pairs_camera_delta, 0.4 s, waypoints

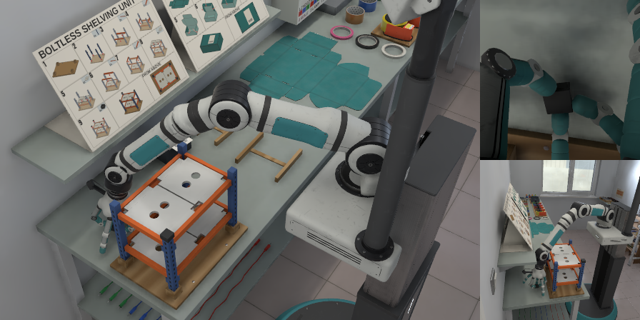R -383 202 1783, -20 71 67, 98 8 21, 25, tips 0 -19 132, 91 -29 145, 12 16 132, -13 18 132, -91 -29 144. Base. Camera 1417, 1 -72 -70

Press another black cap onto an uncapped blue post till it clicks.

position x=-10 y=+0 z=-21 rotation rx=+2.5 ry=-4.2 rz=-3.2 grip=-15 thumb thumb_x=+0 thumb_y=+4 thumb_z=-2 index index_x=-1 index_y=+1 index_z=+1 middle middle_x=-3 middle_y=-3 middle_z=-2 ring ring_x=+4 ring_y=-4 ring_z=-3 little little_x=+1 little_y=+1 little_z=+0 | base forward=+0 left=-1 turn_left=-0.1
